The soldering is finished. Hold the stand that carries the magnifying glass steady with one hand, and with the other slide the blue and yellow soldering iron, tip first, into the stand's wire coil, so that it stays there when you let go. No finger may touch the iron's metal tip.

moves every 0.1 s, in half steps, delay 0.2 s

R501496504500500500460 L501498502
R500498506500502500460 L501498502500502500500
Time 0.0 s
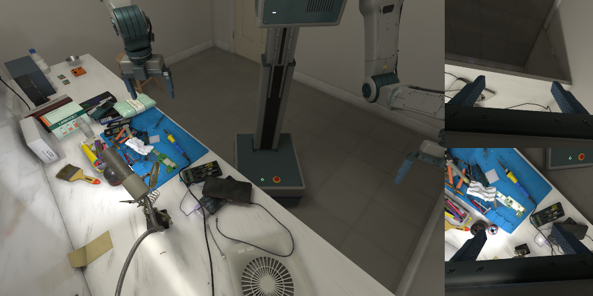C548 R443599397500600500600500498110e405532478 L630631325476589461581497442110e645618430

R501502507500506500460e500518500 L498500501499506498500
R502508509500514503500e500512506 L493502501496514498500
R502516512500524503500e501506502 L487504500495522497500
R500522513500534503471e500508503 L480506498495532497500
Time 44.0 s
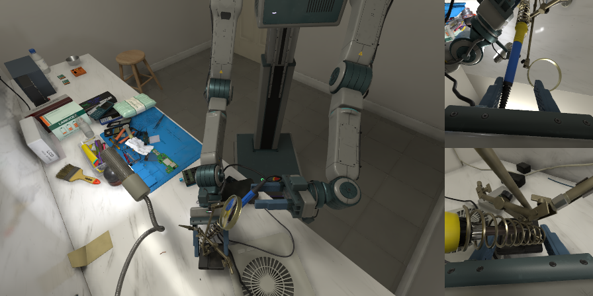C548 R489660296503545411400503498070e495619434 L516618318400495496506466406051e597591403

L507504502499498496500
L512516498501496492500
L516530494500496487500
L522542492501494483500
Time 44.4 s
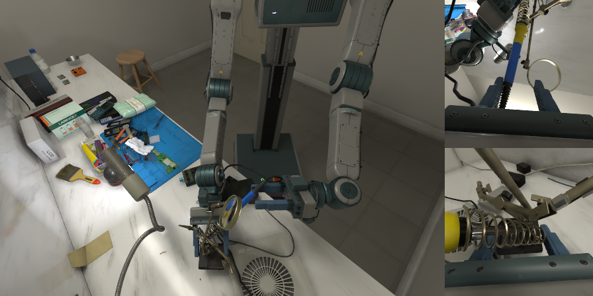C548 R489660296503545411400503498070e495619434 L517619318400496496505465406051e597591403

L528550487500492479500
L534554487502492477500
L541554486501490476500
L548548488500492479500
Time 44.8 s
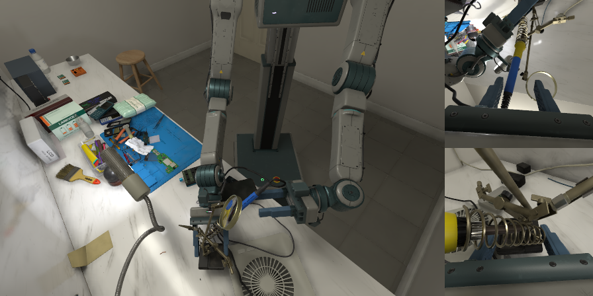C548 R489660296503545411400503498070e495619434 L520626316400505492505466406051e598591402

L553542492500492479500
L559532495500494482500
L564524498501494483500
L561516501501494486500
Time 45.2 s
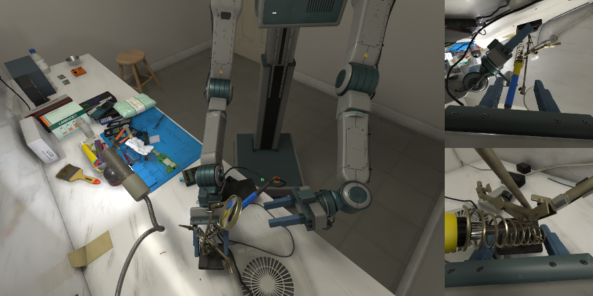C548 R489660296503545411400503498070e495619434 L527635313402518488505465406051e601592402

L554508502501496489500
L539504503499496493500
L529502504499498496500
hold
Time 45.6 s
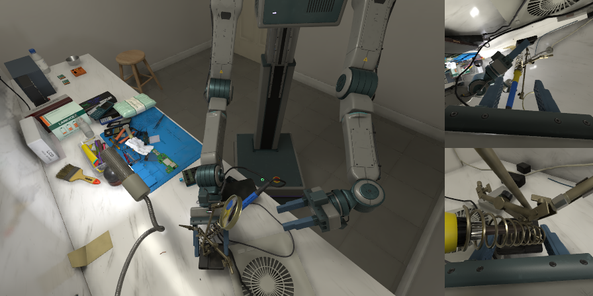C548 R489660296503545411400503498070e495619434 L536638312404526485505466406051e605598406

L508496504
hold
hold
hold
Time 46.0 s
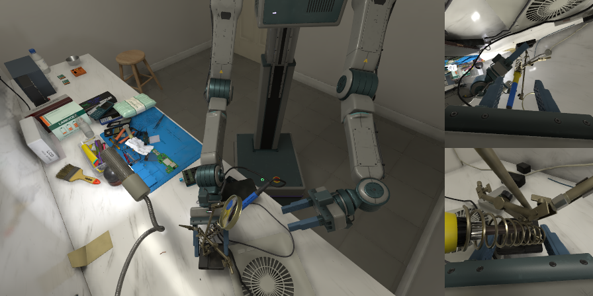C548 R489660296503545411400503498070e495619434 L539639312405527485505465406051e607600407

hold
hold
L501496502
hold
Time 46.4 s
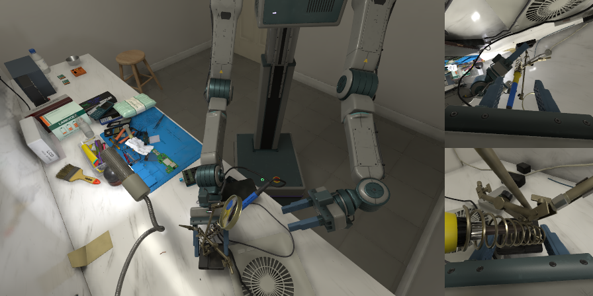C548 R489660296503545411400503498070e495619434 L539639312405527485505465406051e607600407

hold
hold
hold
R501490510500500497500
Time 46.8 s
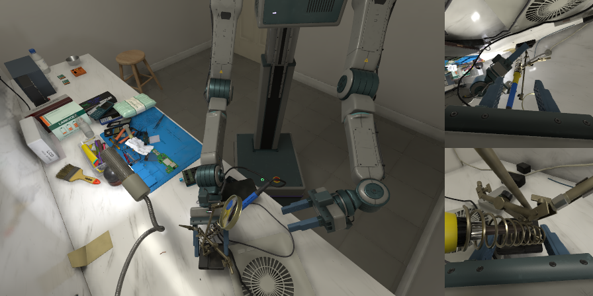C548 R489660296503545411400503498070e495619434 L538639312405527485505465406051e607599407

R497486515
R495478528500498494500
R491470539502496493500
R487464553502494490500 L502494506
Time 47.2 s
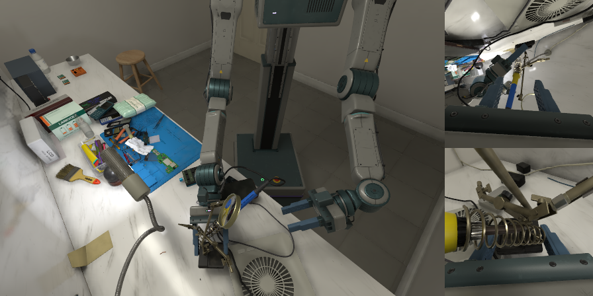C548 R488659297504545411400504498070e494620436 L539639312405527485505465406051e607599407

R485456563504492489500
R481454568504492489500
R483454569502492487500
R480458569501492489500
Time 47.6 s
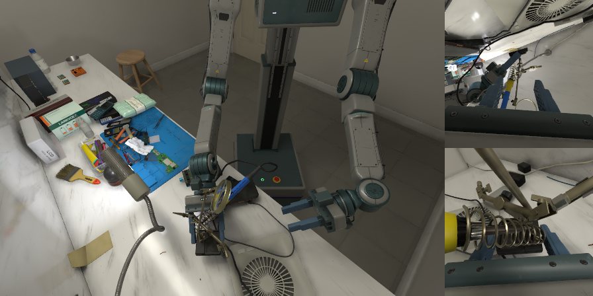C548 R486655305509547412401509495070e490622442 L539639312405527485505465406051e607599407

R478464571501490489500
R472472573501490492500
R468482574499490493500
R465490574498492494500
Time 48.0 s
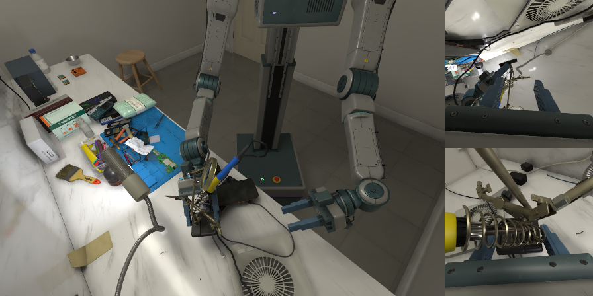C548 R482649315516547413402515490070e482624453 L539639312405527485505465406051e607599407

R463498571498492494500
R457506560496492495500
R449514551496490498500
R442524536496490501500
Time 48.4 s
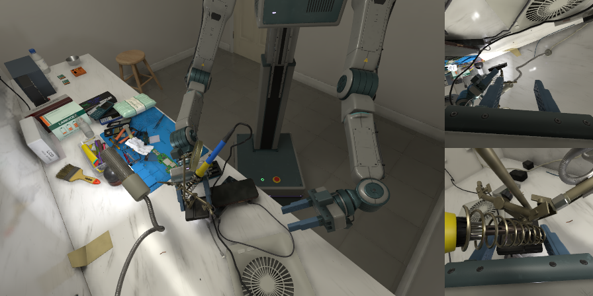C548 R477648327522545414403519485070e472623464 L538639312405527485505465406051e607599407

R437532524497490505500
R436536514497492505500
R437538509498492507500
R436538502498492507500
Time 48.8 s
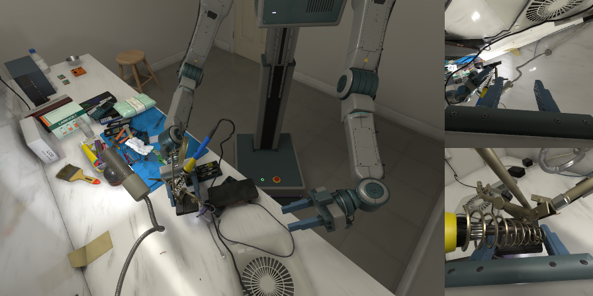C548 R467653332526544414404517479070e463620470 L538639312405527485505465406051e607599407

R436538496499492508500
R436536489498494510500
R435536484499494511500
R436536483499496511500
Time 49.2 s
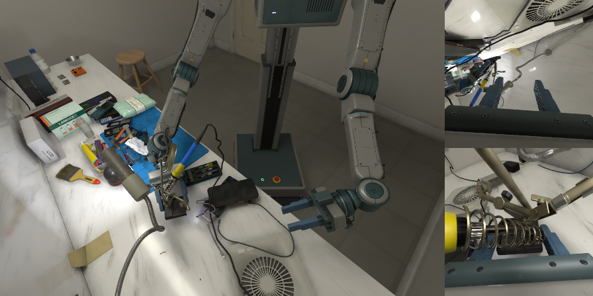C548 R455661332529544415404513474070e458617466 L538639312405527485505465406051e607599407

R439534483499496511500
R447530487499496508500 L503496503500500500500
R460524489500496506500
R475518495501498504500
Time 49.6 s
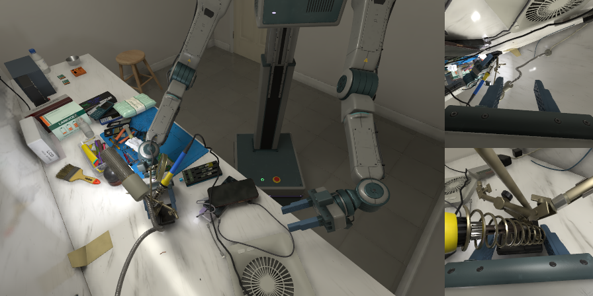C548 R446667329529545415404507472070e457615460 L538639312405527485505465406051e607599407

R486512499
R496506501500500503500
R498502504
hold
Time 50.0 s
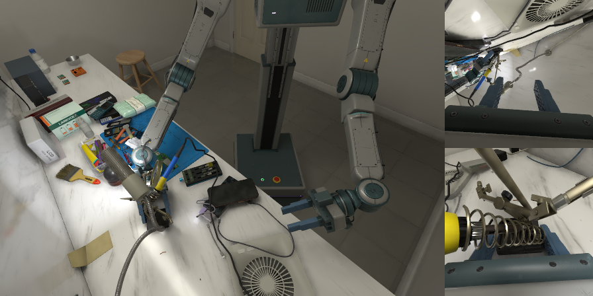C548 R441672327529546416405505470070e456614453 L538639312405527485505465406051e607599407

hold
hold
R503496500500500500528
hold
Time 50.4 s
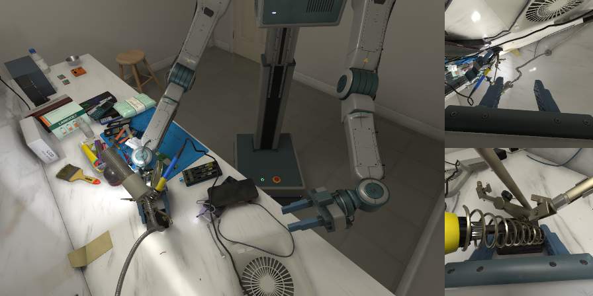C548 R441672328529546416405505470070e457614453 L538639312405527485505465406051e607599407

hold
hold
hold
hold
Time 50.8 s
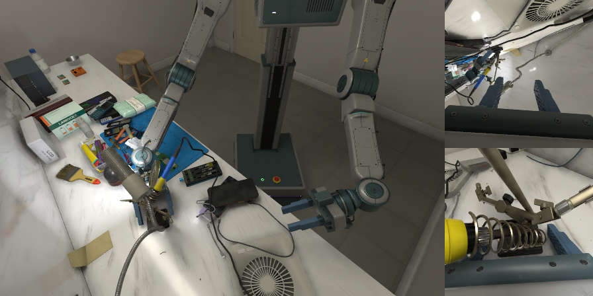C548 R441672327529545416405505470098e457613452 L539639312405527485505465406051e607599407

hold
hold
hold
hold
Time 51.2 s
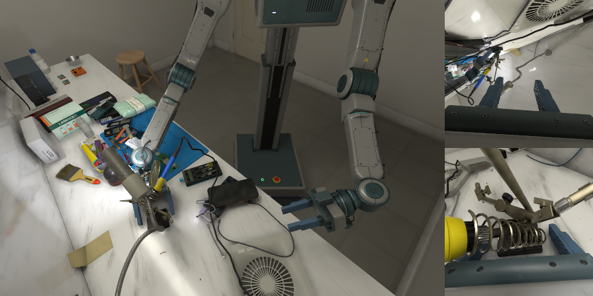C548 R441672327529546416405505470098e457613452 L538639312405527485505465406051e607599407

hold
hold
R501496504
R499492508498500501500
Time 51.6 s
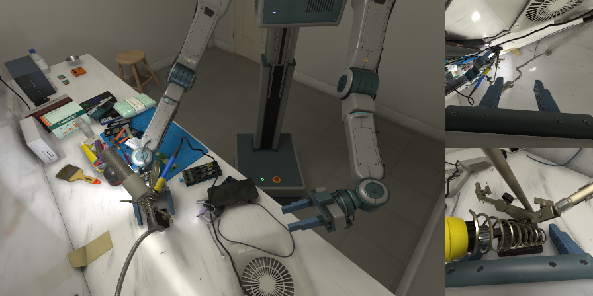C548 R441672327529546416405505470098e457613452 L539639312405527485505465406051e607599407

R497488515
R492480531498500504500
R487472547498500507500
R483462561
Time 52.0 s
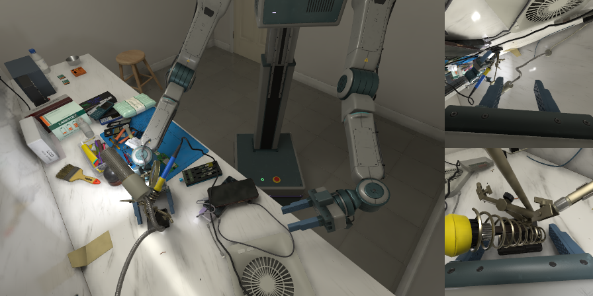C548 R441671329528545415405504470098e456614455 L539639312405527485505465406051e607599407

R483452569497498505500
R481446574
R482444575
R484446568
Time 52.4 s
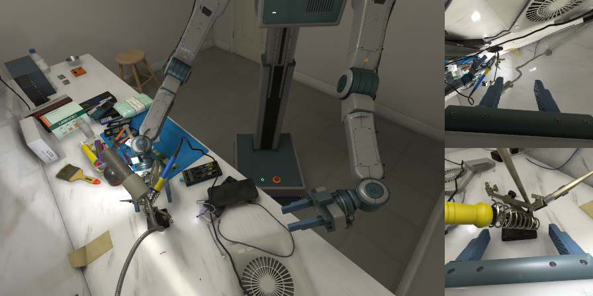C548 R438666338527545415405501470098e451613465 L539639312405527485505465406051e607599407

R486452561500500500500
R492462546
R496472532
hold
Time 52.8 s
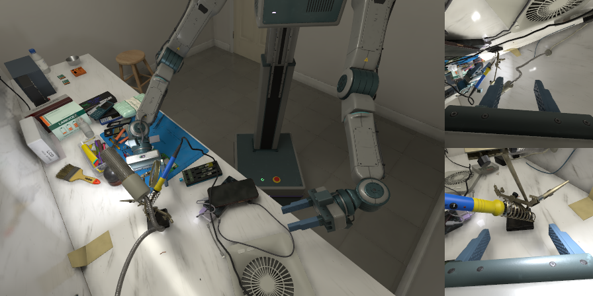C548 R435657350527545415405500470098e440606481 L539639312405527485505465406051e607599407

R501490507
hold
hold
hold
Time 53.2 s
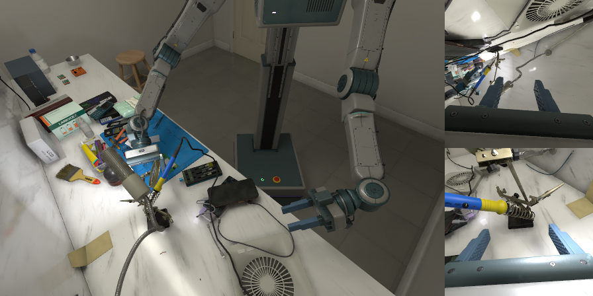C548 R434656351527545415405500470098e438605483 L539639312405527485505465406051e607599407

R499494508
R494490515
R486482527
R478474539
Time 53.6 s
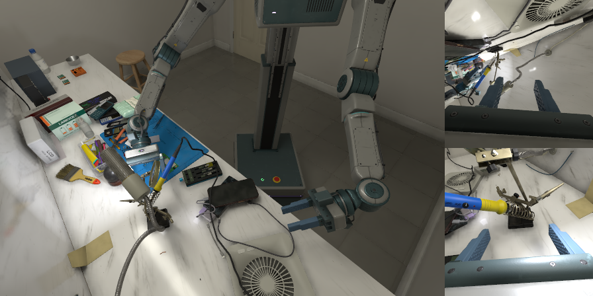C548 R434656352527545415405500470098e438604483 L538639312405527485505465406051e607599407

R469464553
R462458563
R462458563
R467462557
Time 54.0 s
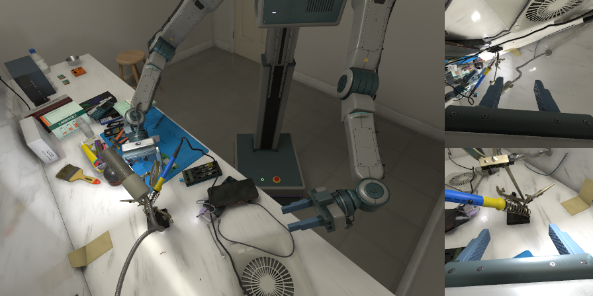C548 R430652358527545415405500470098e433599488 L539639312405527485505465406051e607599407

R475472542
R485478529
R493488516
hold
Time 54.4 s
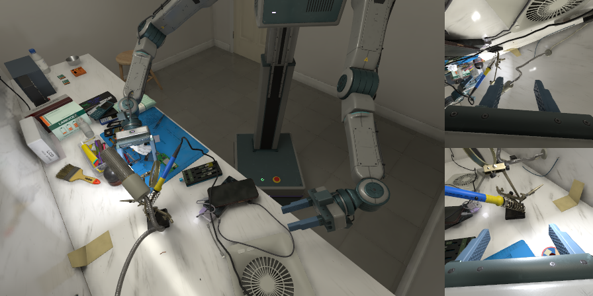C548 R424646367527545415405500470098e423585496 L539639312405527485505465406051e607599406

hold
hold
hold
hold
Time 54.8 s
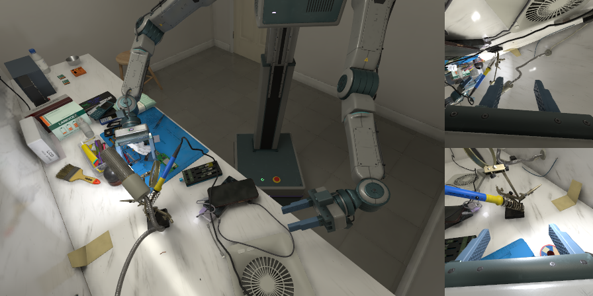C548 R424646368527545415405500470098e422584496 L539639312405527485505465406051e607599406

hold
hold
hold
hold
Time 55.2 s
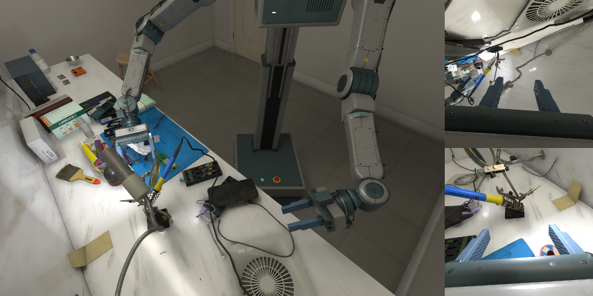C548 R424646368527545415405500470098e422584496 L539639312405527485505465406051e607599406

hold
hold
hold
hold
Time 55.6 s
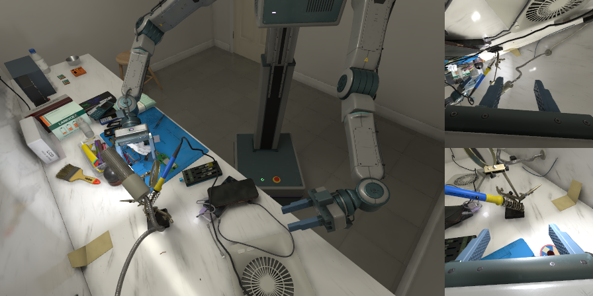C548 R424646368527545415405500470098e422584496 L539639312405527485505465406051e607599406

hold
hold
hold
hold
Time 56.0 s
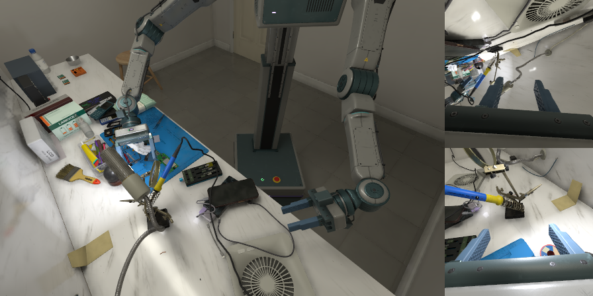C548 R424646368527545415405500470098e422584496 L539639312405527485505465406051e607599406

done
